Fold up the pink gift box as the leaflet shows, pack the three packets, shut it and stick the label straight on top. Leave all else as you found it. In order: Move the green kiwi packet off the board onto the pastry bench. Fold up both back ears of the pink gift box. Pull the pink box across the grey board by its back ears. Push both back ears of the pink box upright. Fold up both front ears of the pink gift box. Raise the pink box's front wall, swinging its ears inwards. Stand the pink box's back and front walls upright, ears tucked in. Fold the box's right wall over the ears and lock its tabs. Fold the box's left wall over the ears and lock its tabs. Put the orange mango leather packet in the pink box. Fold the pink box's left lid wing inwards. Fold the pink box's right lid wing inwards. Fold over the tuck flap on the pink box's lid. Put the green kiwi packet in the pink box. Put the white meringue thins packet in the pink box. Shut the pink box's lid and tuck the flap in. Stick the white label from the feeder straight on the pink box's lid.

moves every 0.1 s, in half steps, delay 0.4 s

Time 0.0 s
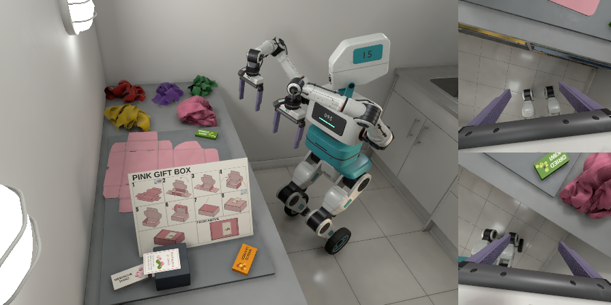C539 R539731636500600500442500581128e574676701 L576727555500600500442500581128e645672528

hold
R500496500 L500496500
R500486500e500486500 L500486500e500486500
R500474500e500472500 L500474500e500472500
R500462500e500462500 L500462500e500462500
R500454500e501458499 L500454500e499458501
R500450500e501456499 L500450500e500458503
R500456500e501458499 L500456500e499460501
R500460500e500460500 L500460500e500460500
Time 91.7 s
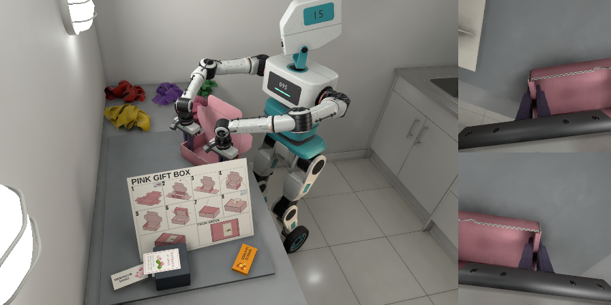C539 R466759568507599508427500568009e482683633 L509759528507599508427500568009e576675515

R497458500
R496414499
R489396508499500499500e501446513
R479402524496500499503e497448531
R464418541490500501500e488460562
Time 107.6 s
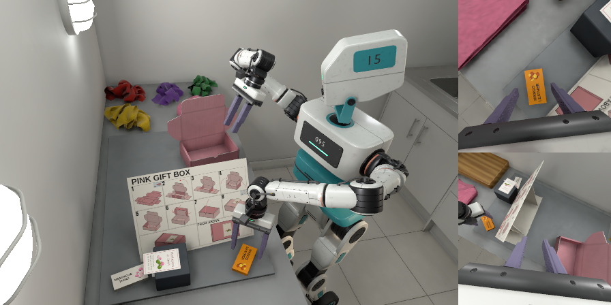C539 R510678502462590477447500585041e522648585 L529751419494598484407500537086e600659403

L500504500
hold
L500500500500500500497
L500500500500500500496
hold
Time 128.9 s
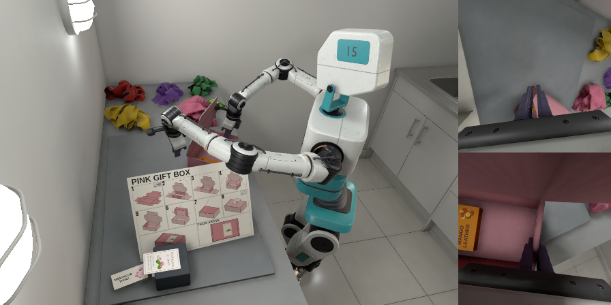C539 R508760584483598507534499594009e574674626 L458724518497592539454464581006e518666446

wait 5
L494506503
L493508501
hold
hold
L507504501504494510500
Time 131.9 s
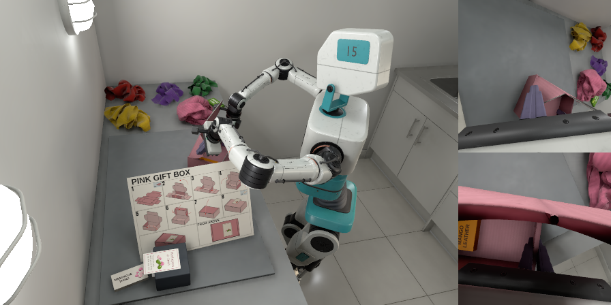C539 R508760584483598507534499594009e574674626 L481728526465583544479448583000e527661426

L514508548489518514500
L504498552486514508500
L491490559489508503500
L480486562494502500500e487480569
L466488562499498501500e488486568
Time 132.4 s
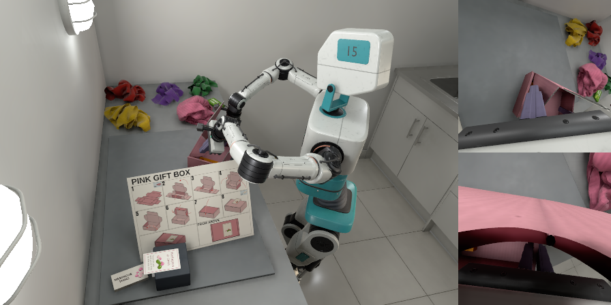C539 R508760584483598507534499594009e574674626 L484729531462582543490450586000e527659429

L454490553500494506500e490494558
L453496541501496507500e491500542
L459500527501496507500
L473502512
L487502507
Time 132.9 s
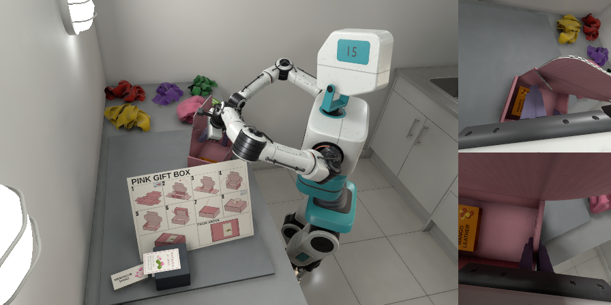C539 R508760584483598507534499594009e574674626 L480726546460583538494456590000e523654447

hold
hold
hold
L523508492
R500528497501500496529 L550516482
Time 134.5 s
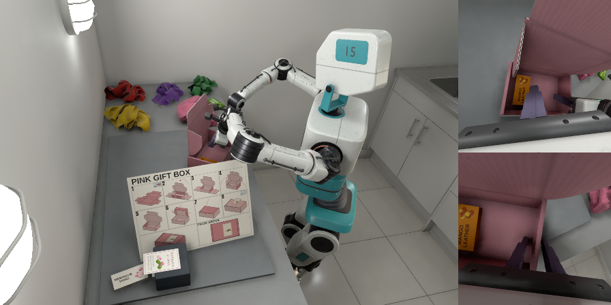C539 R508759583485599508534498594038e574673625 L493734547470586542512460591000e522656446

R497460548480532500500 L518556527
R497480559476540501500 L518560533e488518545
R492486564473540501500 L515556533e491512542
R490488566473540501500 L510546527
R484488563476542501500 L507536518
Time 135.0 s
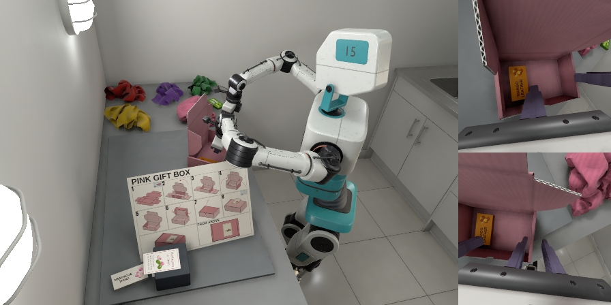C539 R508737587485599505540501592038e579664627 L499745549487590542532464587000e518663450

R471482553476542501500 L504538504
R459478543476540501500 L503542494
R446476533476540501500 L500536492
R439478523476538501500e478502483 L501536493
R445484501484526501500
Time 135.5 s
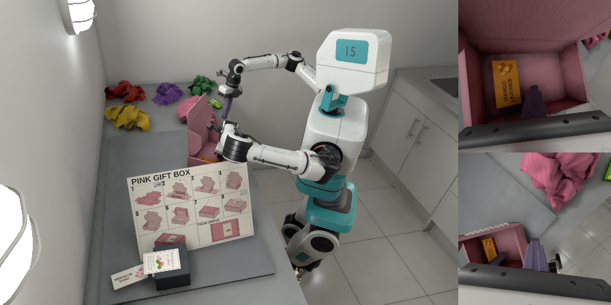C539 R506732604482598487571522567000e588668637 L503759557487590541533464588000e516668460

R459488481
R478496483500502500500
hold
hold
R496502499
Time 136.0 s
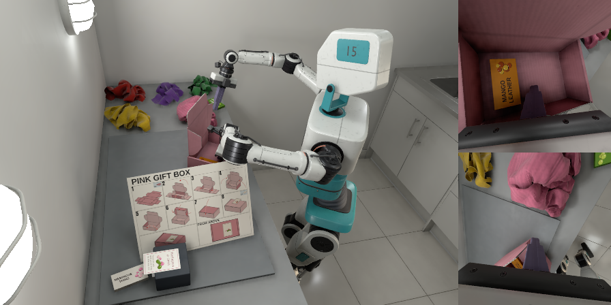C539 R493726611475593473588533534000e584670634 L503760557486589544533463587000e515669459

hold
R497500494499506501500 L500536492
R502500490499510501500
R510500487501504504500
R519502482504496507500
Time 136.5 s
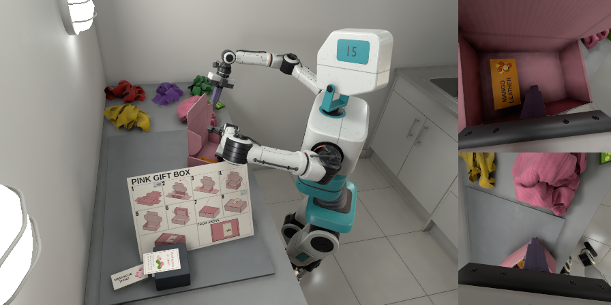C539 R490725609474593474588534533000e582669632 L503760557486589544533463587000e515669459

R524502476507492510500
R524502473510488510500
R520502463513486513500
R519502456513486516500
R515504452513486516500e517486506
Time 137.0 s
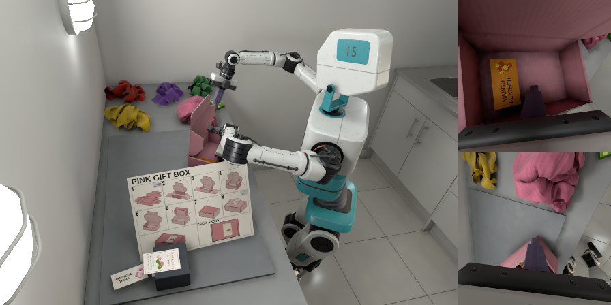C539 R493724605470592476588537531000e586668636 L503760557487589544533462587000e515669459

R509506452514484514500e507484499
R500504449517484514500e494486491
R493504445515482513500e485484484
R482502442517482511500
R474500447517484511500
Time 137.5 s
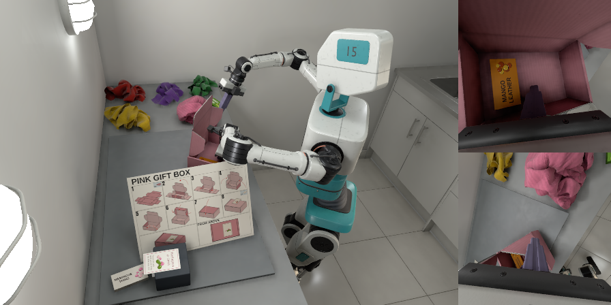C539 R499724596460590484578543545000e594666640 L503760557487589544533462587000e515669459

R462500453513490510500
R452502463508498509500
R444502474506504509500
R439502487504504510500
R446504497504504510500
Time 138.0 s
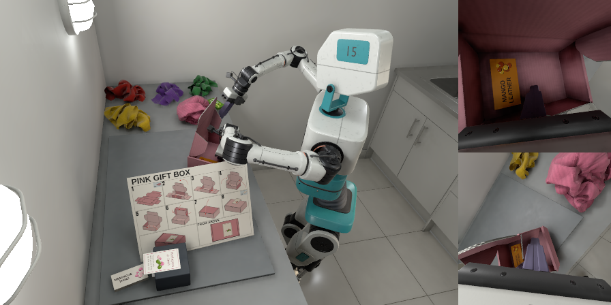C539 R497724582450586492564543563000e589661635 L503760557487589544533462587000e515669459

R459504504504504507500e485498481
R474502505501502504500
L501536493
R496502504
hold
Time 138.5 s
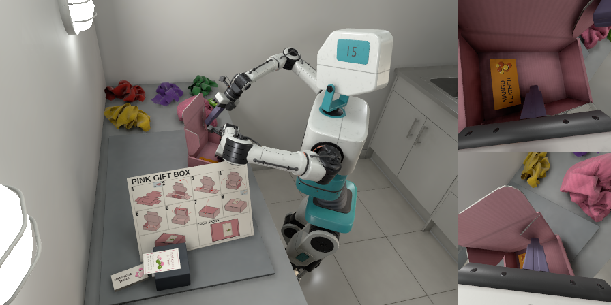C539 R485724576443582499562544565000e579661626 L503760557487589544533462587000e515669459

hold
hold
R534486489
R570466474501500499500
R565440472501492496500e534458509
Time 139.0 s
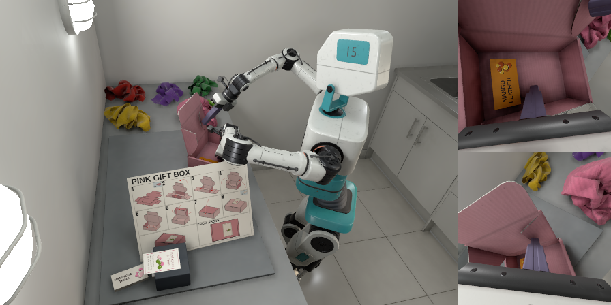C539 R482724577441581500562545565000e578660625 L503760557486589544533462587000e515669459

R541422482504482490500
R517408489507476487500
R500402494507474485500
R489402497507472485500
R479410501507470485500e481476460
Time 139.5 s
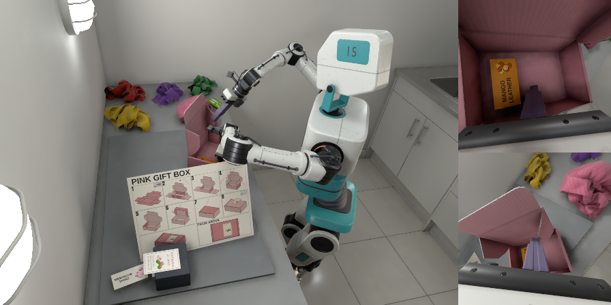C539 R494714572442582499560543568000e584655627 L503760557486589544533462587000e515669459

R455442511506472486500e464488449
R431472518507474487500
R426494519507478490500
R436502518504482493500
R459506515503490497500
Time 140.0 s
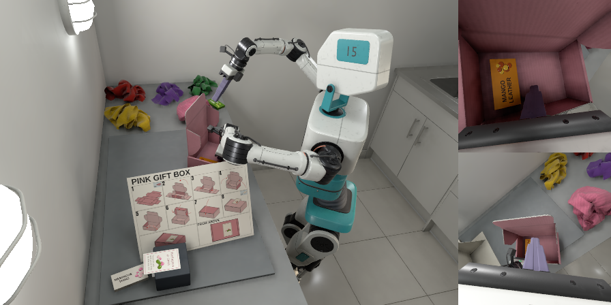C539 R493687571455589491544531584000e583647621 L503760557486589544533463587000e515669459

R480506508
hold
hold
hold
hold
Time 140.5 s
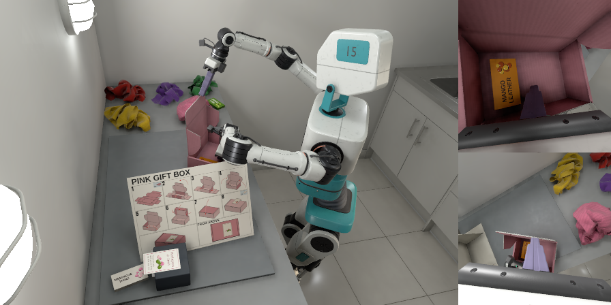C539 R479686575464593488532525591000e570650605 L503760557486589544533462587000e515669459

R493504504
R490506504
hold
hold
hold
R494502503514466503526
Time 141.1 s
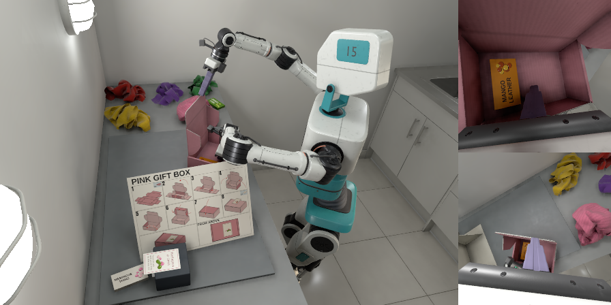C539 R479686575463592488532524591000e570650605 L503760557486589544533463587000e515669459

R491502503527432507500
R491504503531420509500
R491504506531420509500e497500494
R490504504531420509500e499498490
R491502503532420510500
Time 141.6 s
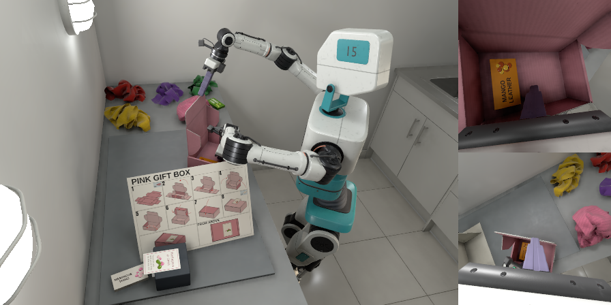C539 R478686575463592489523521595000e569651604 L503760557486589544533463587000e515669459

R491502503532420510500
R491502503530420510500
R491504503531420509500
R493506504530426510500
R494512503517454506500
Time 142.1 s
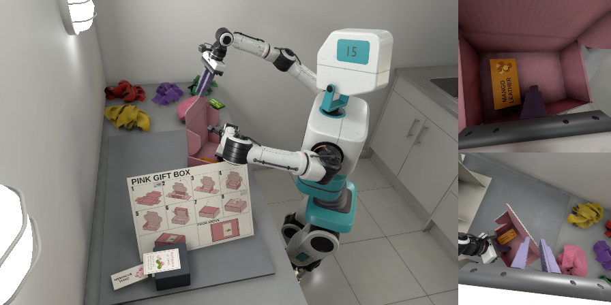C539 R477686576464593489449491586026e568652602 L503760557486589544533462587000e515669459

R494524503e503504511
R493544501501498499500
R493558501
R491566506501502504500
R491560506504502510500
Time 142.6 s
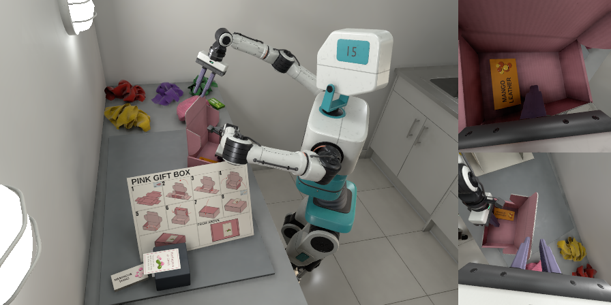C539 R476686576464592488411469533026e567654602 L503760557486589544533462587000e515669459

R496536504511502523500
R500512500517502534500e545488560
R504508499521502544500
R504508499525504548500
R504510499526506550500
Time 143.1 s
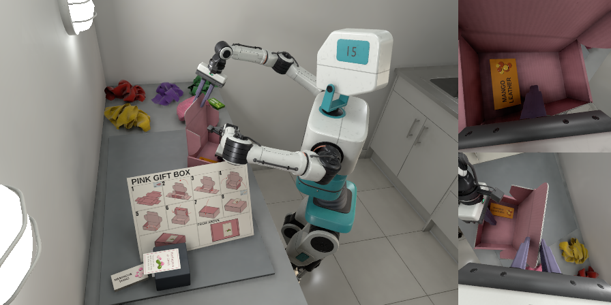C539 R475700576460591490412465532026e569659610 L503760557486589544533463587000e515669459

R503510497525506548500
R500510497518504533500
R496510499
R491504503493498484500
R490496504481494460500
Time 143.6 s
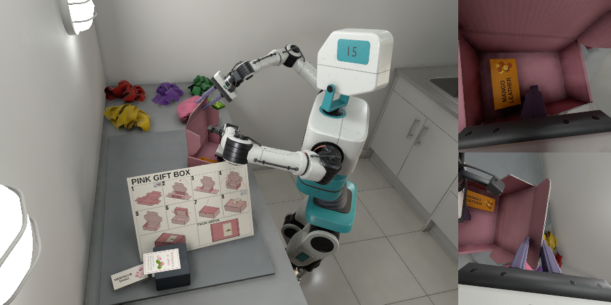C539 R478700576426567510436426523027e580655623 L503760557486589544533463587000e515669459

R490476504476494450500 L500536492
R497450503476494450500
R503436500478496457500 L501534493
R507442496481496460474
R509462494485498470500
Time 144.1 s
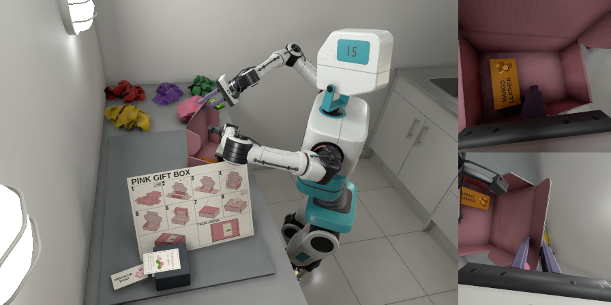C539 R478700575426566510437426523027e580654623 L503760557486589544533462587000e515669459

R511488492490498482500 L500536492
R507502499497500491500 L501536493
hold
R494504503
R494504503500500500500
